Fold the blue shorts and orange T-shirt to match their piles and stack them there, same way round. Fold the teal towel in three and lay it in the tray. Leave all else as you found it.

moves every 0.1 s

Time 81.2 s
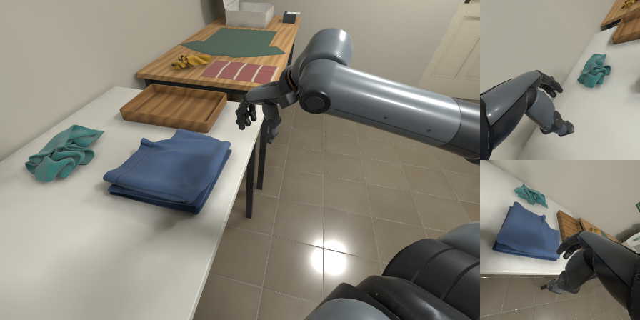C543 R510577364494600506428492569059t516509624i527585625m506585625r484585621e606551300 L368570320489598514562518423069t516496624i527411625m506410624r484410621e379529202 E465542

B500500527
R498500499 L499500499 B500500537
B500500546
L498500498 B500500554
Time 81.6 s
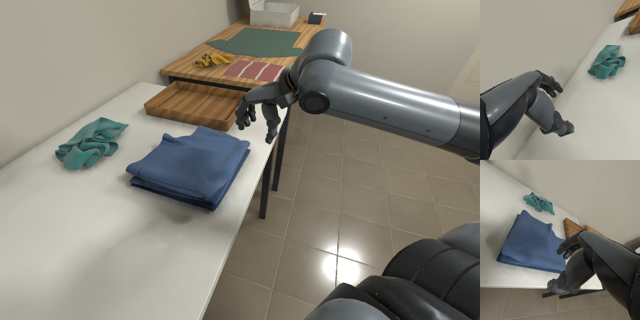C543 R509577364494600505428492569059t516509624i527585625m506585625r484585621e606551300 L368570320489598514562518423069t516496624i527411625m506410624r484410621e379529202 E465542

L499500499500499499500 B500500561
B500500567
R499499500 L500499499 B500500572
B500500576
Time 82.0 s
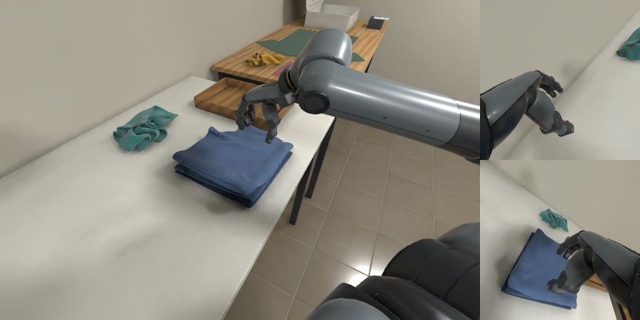C543 R509577364494600505428492569059t516509624i527585625m506585625r484585621e606551300 L367570319490599513562517424069t516496624i527411625m506410624r484410621e379529202 E465542

B500500578
B500500579
B500500579
B500500577
